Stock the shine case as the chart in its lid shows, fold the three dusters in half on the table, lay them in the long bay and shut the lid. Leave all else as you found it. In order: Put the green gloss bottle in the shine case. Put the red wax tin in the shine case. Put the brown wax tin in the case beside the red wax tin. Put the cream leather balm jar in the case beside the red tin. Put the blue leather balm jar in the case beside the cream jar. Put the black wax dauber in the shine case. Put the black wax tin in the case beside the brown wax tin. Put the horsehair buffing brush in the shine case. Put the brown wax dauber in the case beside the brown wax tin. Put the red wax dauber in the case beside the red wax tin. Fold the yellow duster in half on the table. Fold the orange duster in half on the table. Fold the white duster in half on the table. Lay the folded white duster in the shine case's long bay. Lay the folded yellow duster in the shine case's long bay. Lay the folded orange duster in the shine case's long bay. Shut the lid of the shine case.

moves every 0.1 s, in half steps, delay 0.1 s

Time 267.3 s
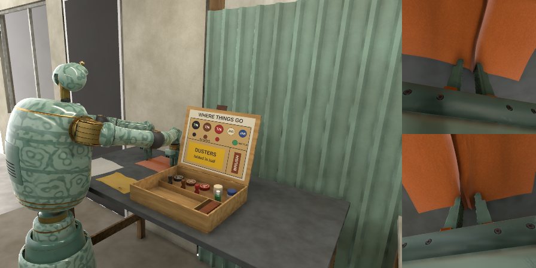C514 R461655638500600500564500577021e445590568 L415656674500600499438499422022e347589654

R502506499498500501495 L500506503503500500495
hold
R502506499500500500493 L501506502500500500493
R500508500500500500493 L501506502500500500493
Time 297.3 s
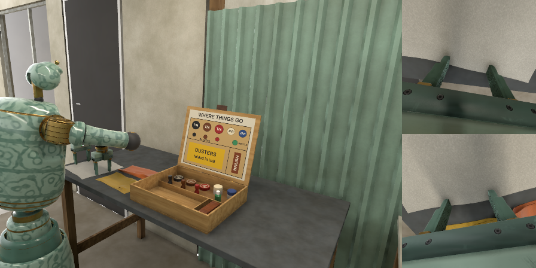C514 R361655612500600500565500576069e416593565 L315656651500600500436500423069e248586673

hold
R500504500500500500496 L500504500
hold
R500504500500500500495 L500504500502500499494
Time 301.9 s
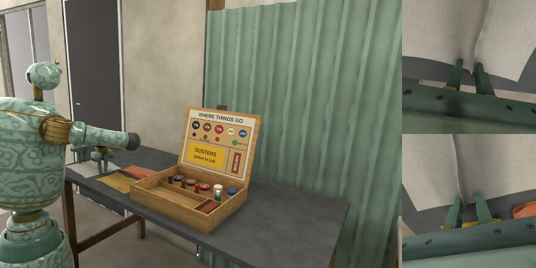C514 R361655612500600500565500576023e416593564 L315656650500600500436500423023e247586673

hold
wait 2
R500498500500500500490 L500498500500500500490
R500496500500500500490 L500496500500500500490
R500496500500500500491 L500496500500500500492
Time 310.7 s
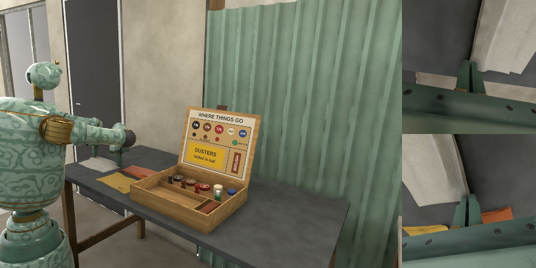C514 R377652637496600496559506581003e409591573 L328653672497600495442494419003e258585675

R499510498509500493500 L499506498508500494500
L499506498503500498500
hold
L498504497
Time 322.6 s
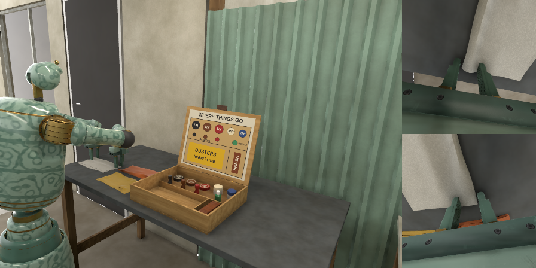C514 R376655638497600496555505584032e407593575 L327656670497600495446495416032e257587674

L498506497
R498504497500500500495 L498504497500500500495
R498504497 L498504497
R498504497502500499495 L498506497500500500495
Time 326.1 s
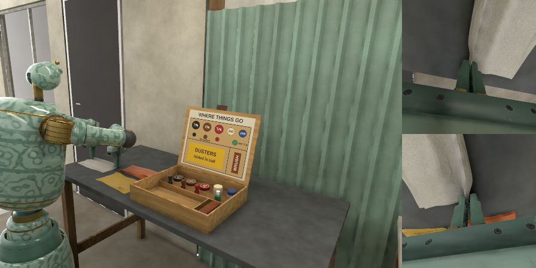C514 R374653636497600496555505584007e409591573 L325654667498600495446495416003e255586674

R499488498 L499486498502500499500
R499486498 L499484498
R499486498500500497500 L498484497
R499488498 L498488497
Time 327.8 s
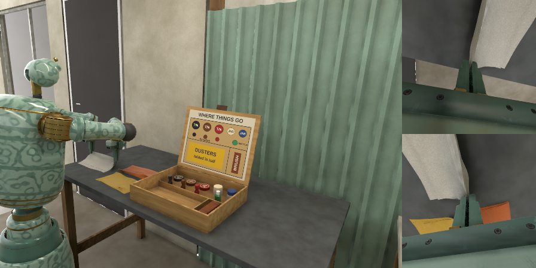C514 R373643635499600497555503584003e409581573 L325643667498600497446497416003e254579673

R500458500e488454494 L500458500e500460490
R500466500e487462493 L502466499e500466490
R502478499e485474494 L500478500e500474490
R499492498498500501500 L499492498
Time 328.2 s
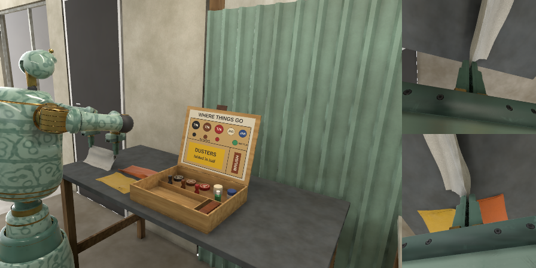C514 R373632635499600497555503584003e405570571 L325633667498600497446496416003e254569671

hold
R500502500500500500500
hold
hold
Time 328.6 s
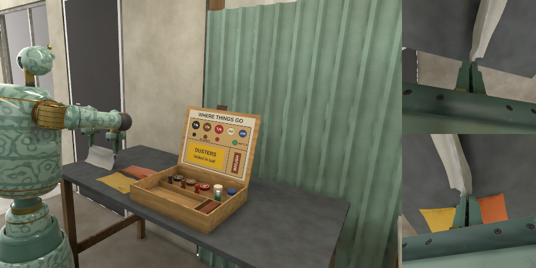C514 R373633635498600496555504584003e405570571 L325633667498600497446496416003e254569670

R495490494 L496490495500502500500
R493482488502502499500 L494482489
R491472482 L492472483502502499500
R488464479502502499500 L488464479502504499500
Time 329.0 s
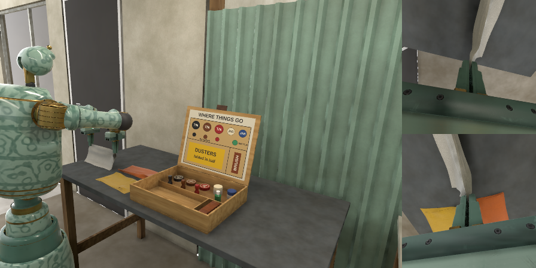C514 R373631634499600497555503583003e406569571 L324631666498600497446497416003e253568671

R485458474502504499500 L486458475502504499500
R483452468502504499500 L487454470502506499500
R487450460503504500500 L491450462502506499500
R493450455504504499500 L497450454502504499500
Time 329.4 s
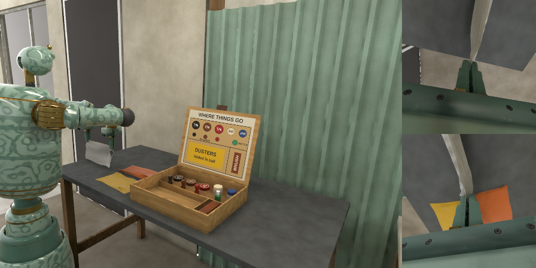C514 R370622629500600499557501582003e409563568 L322623661500600499443499418003e250564671

R501454449502504499500 L506456450
R510458444 L514462446
R518464438 L520466441
R524466436 L525468438
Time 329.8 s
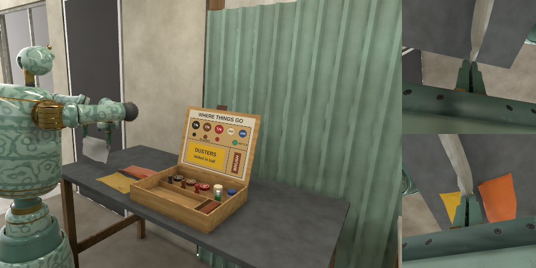C514 R370612618500600501559499581003e416555561 L323613650500600500442500419003e253558672

R525468435 L529470437
R527470436 L531470438500502500500
R529474437 L532474440
R535478437 L535478440500500500500
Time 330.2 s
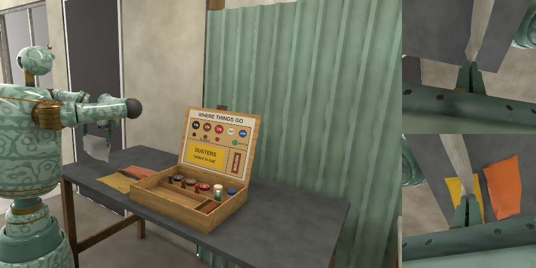C514 R375606605500600501559499581003e423549549 L329607637500600500441500419003e265552672

R538482438 L540484441
R544486439 L543488441
R546490439 L544490443
R548492441 L546492445
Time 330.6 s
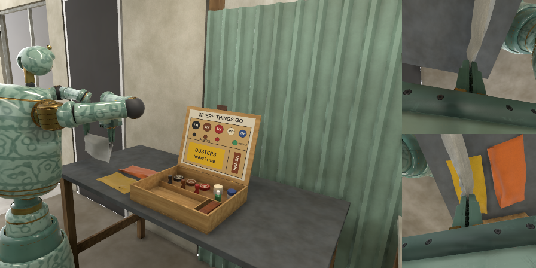C514 R383602592500600501559499581003e428547534 L337603625500600500441500419003e280547669

R548492441 L547492443e570494473
R546492442 L546492445e566498471
R544492446 L542492447
R539492449 L539494452
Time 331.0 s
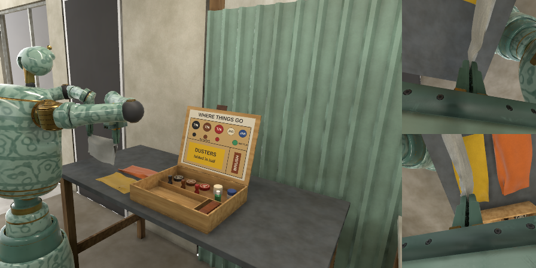C514 R394600579500600501559499581003e431548516 L347601613499600500441500419003e295545663

R533494457 L534494459
R527496464 L527496466
R522496473 L522496473
R517498479 L515496481
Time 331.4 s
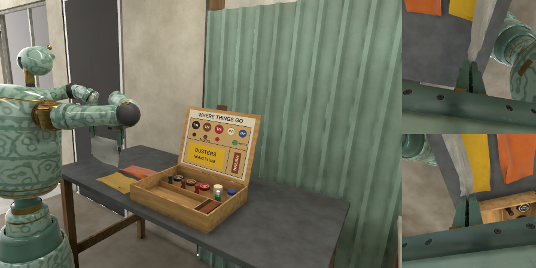C514 R401599570500600501559499581003e430549503 L355600604500600500441500419003e306543657

R509498488 L507498489
L502498496
hold
hold
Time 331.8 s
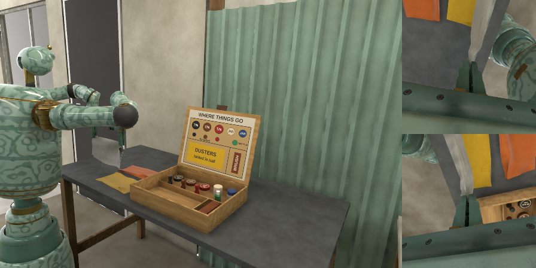C514 R404599567500600501559500581003e429549499 L357600601500600500441500419003e308542655

hold
hold
B500498500
B501492500
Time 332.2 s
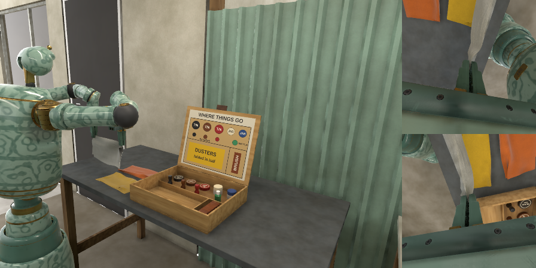C514 R404599567500600500559500581003e429549499 L357600601500600500441500419003e308542655

B501485500
B501478500
B502472500
B503466500
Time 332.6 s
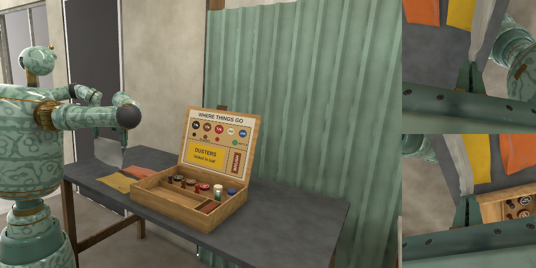C514 R408599564500600500559500581003e434549495 L362600597500600500441500419003e313542651

B503460500
B503454500
B504450500
L500500497 B504447500
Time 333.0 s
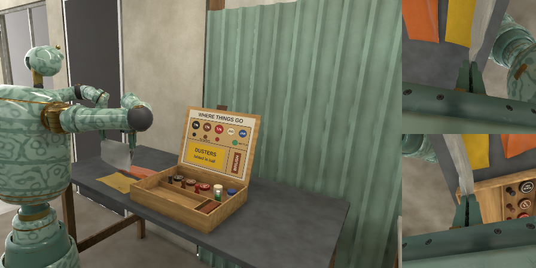C514 R422599554500600500559500581003e447549485 L375600587500600500441500419003e326542641

B504445500
B504443500
B504442500
B504442500
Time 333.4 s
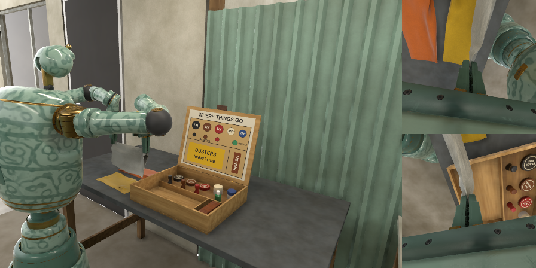C514 R441599540500600500559500581003e466549471 L394600573500600500441500419003e345542627

B504443500
B504445500
B504448500
B504453499
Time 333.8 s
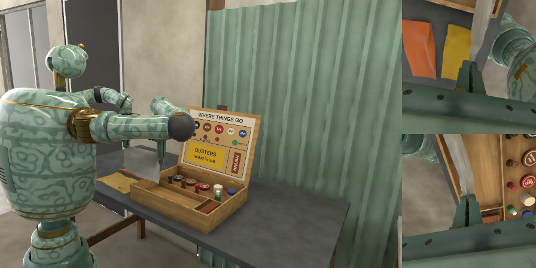C514 R463599523500600500559500581003e490549453 L416600557500600500441500419003e369542609

B503457499
B502462500
B502468500
B502474500
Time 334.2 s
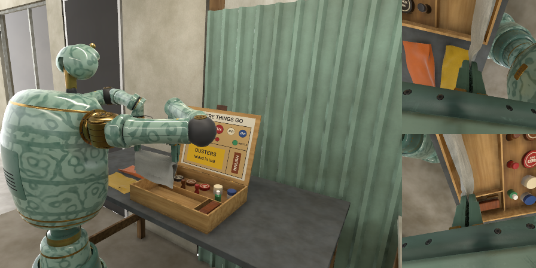C514 R476599513500600500559500581003e501549445 L429600547500600500441500419003e380542601

B502481500
B501488500
B500495500
hold
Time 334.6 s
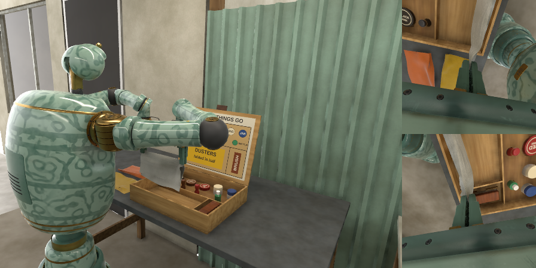C514 R483599508500600500559500581003e508549440 L436600542500600500441500419003e387542596

hold
hold
hold
hold
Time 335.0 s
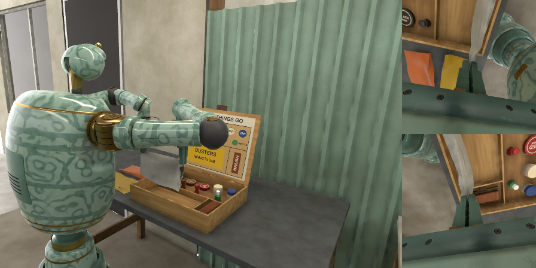C514 R482599508500600500559500581003e508549440 L436600542500600500441500419003e387542596

hold
hold
hold
hold
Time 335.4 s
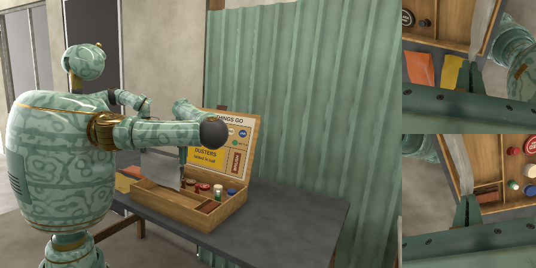C514 R482599508500600500559500581003e508549440 L436600542500600500441500419003e387542596

hold
hold
hold
R500504497 L498504497
R499510496 L498510494
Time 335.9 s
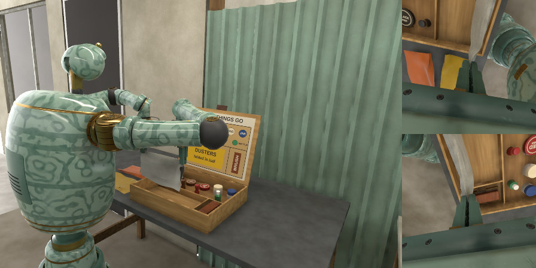C514 R483599508500600500559500581003e508550440 L436600542500600500441500419003e387542596

R499516493 L498516491
R499520493 L499520488
R501524492 L497524487
R501528492 L496528485
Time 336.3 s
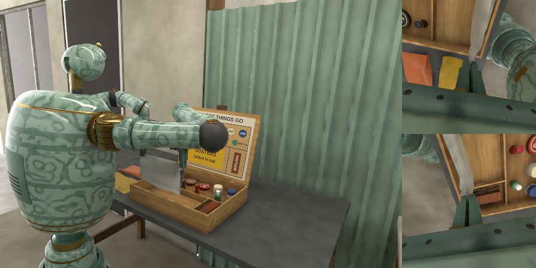C514 R483603507500600500559500580003e508551439 L436604540500600500441500419003e388544596

R501532489 L497532482
R502536486 L497534482
R502536486500498500500 L498536484502498499500
R501536489 L497536482
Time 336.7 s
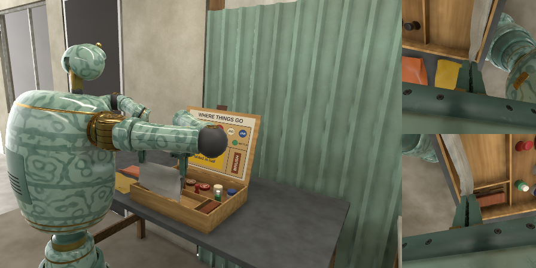C514 R483610504500600500559500581003e507554436 L435611536500600500441500419003e391548594

R501536492 L498536484
R501536494 L498538491
R503536500 L502538499e502538499
R504536505499500498500 L505536506
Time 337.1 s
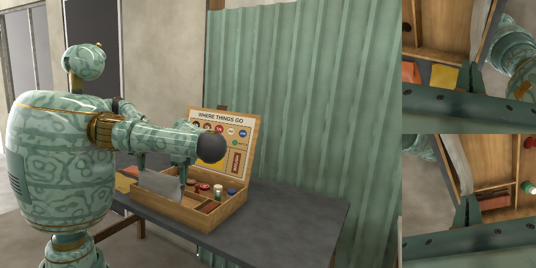C514 R484618503500600500559500581003e507558434 L435619534500600500442500419003e393554593

R509534511497500500500 L508534514498500501500
R512528516497500502500 L512530519497500502500
R516524521 L516526523496500501500
R517522525497500502500 L518522527496500501500
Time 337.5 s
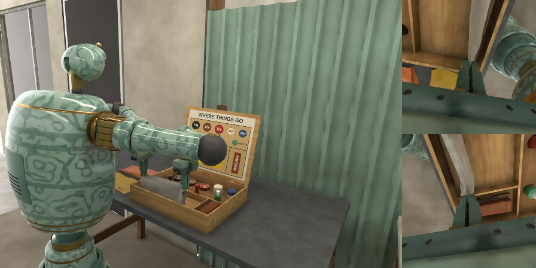C514 R486626506499600498558502581003e507561438 L438627537499600498442498419003e391562594

R517522525497500502500 L518520527497500502500
R516522523497500502500 L518522527497500502500
R517524522497500502500 L518522527497500502500
R517524522495500504500 L517522525495500504500
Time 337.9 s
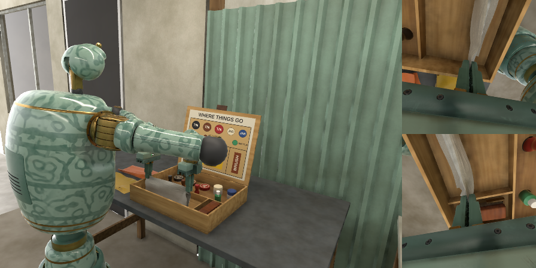C514 R489631511496600495558506581003e508563443 L441632543497600496442495419003e390566594

R517524522495500504500 L517524525495500504500
R516524521497500502500 L517526525496500501500
R515526519496500501500 L516528523496500501500
R512528519494500502500 L514528522495500504500
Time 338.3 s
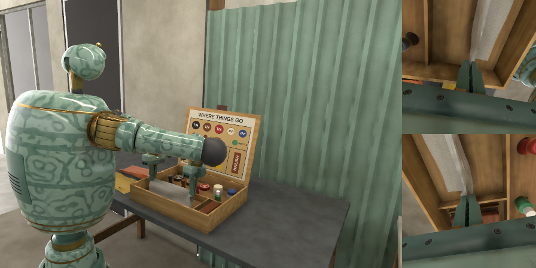C514 R493637516494599491558511581003e509567451 L445638549494599491442490419003e389572594

R512530519495500504500 L515528519495500504500
R512530516495500504500 L513530517495500504500
R510530513497500502500 L512530516497500502500
R509526511498500501500 L508528514497500502500
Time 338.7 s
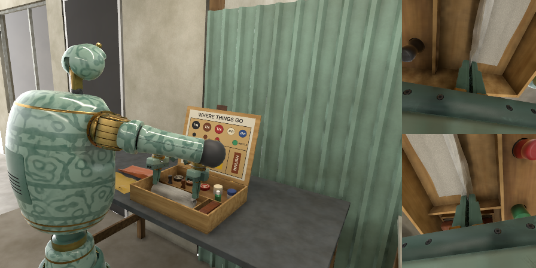C514 R496643520491599487558515580003e508570456 L448644552491599488442485420003e389576592

R506524508498500501500 L506524511
R505520506 L506520508497500500500
R504516505 L505516506
R502510503500500500500 L502512506
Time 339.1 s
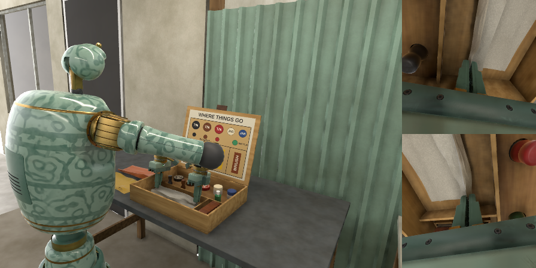C514 R497648522490599486557517580003e508573459 L450649554490599486442483420003e390579591

R501506502
L500502500
hold
L499500498500500503500
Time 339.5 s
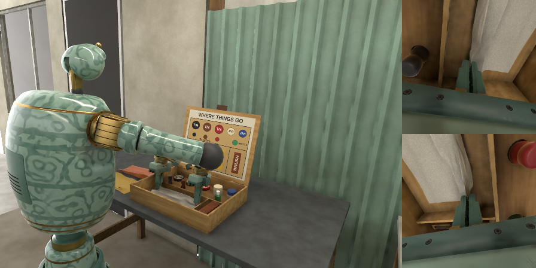C514 R497649522490599486557517580003e507574460 L450650555491599486442483420003e389581590

hold
hold
R500500500500500500519 L500500500500500500519
hold
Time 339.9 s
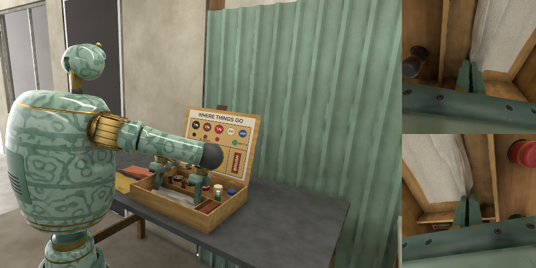C514 R497649522490599486558517580004e507574460 L450650555490598486443483420005e390580590

hold
L499498498
hold
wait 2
R499484498500500497503 L499484498503500498504
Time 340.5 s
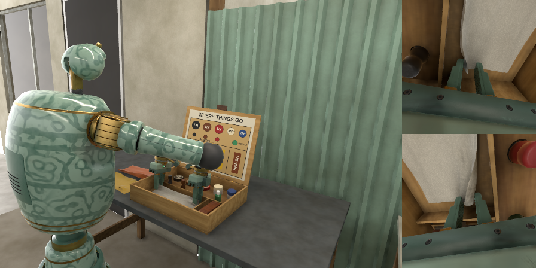C514 R497649522490599486558517580022e507574460 L450650555490598486443483420022e390580590

R496468495504502495508 L498468497506500495508
R489462489511502491500 L493464491511500491500
R483468485517500489500 L488468484516500488510
R482476486516500488500 L487476483516500488500
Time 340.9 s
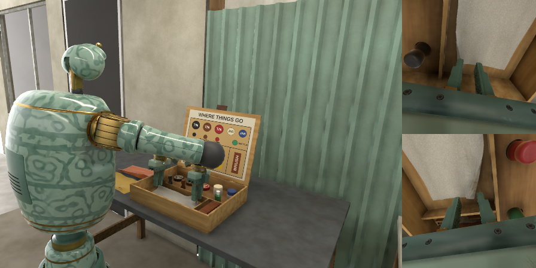C514 R497644521493599490559512580030e508571456 L450645554493599491442488419022e389577592

R484484489513500490500 L489482486513500490500
R491492495 L494492492
R498496497502500499503
L499500498500500500500
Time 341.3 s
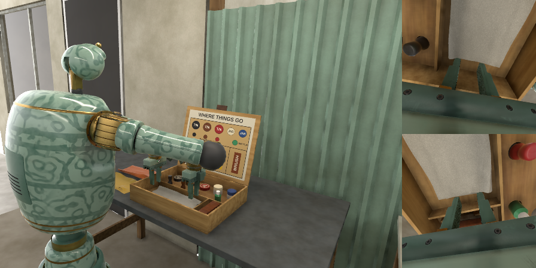C514 R494641519500600500559500581030e508569449 L447641551501600500442500419032e389573593

hold
hold
hold
hold
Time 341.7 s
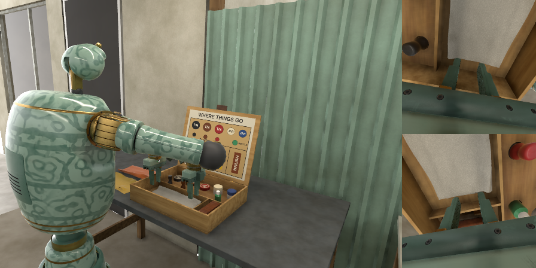C514 R494640519500600500559500581033e508569449 L447642551501600500442500419032e389573593

hold
L502498499
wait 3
R498504497 L498504497
R494510495 L497510492
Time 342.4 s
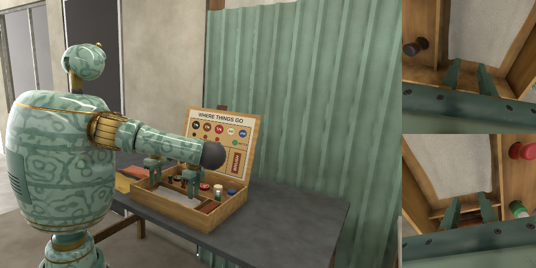C514 R494640519500600499559500581033e508569449 L448641551501600500442500419032e389573593

R492516493 L494516489501500502500
R491520492500498500500 L493518488
R490524490 L492522486
R487524490 L492526483
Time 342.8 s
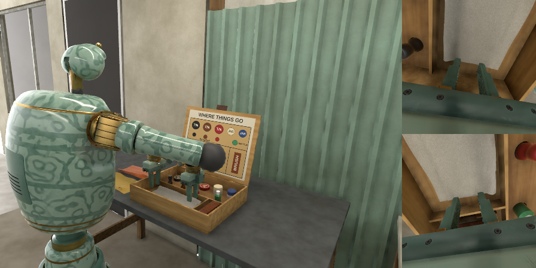C514 R492645517500600499559501581033e508572449 L447645549500600500442500419032e390576592

R487524490 L492526483
R490522490 L492522486
R492516493 L494516489
R494512495 L495512491
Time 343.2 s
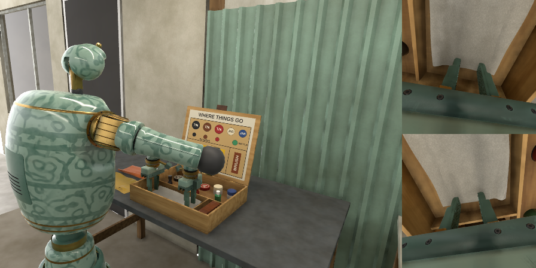C514 R490649515500600499558501581033e507573448 L445650546500600500442500419032e390579591

hold
hold
hold
hold
hold
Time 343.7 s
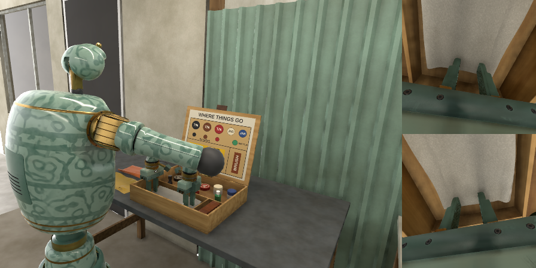C514 R489651515500600499558500581033e507574448 L445652545500600500442500419032e390580590

L500500500
R499500498
R499502498 L499502498
hold
R500502500 L498502501
L498502501
hold
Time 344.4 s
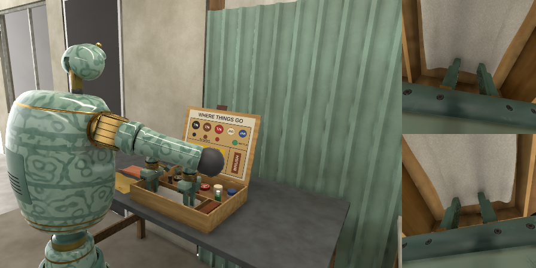C514 R489651515500600499559500581033e507574448 L445652545500600500442500419032e390580590

L499502498
R499500498
R499502498
R496502495 L498502497
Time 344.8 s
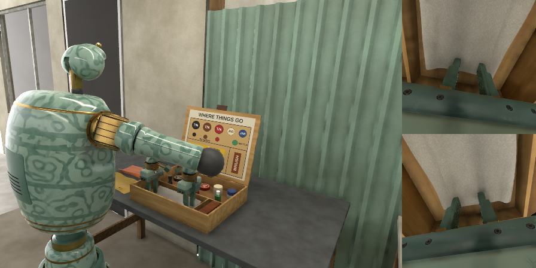C514 R489651515500600499558500581033e507574448 L445653545500600500442500419032e390580590

R494502492 L495502494
R493500491 L494502492
R493500491 L494502492
R493502491 L494502492
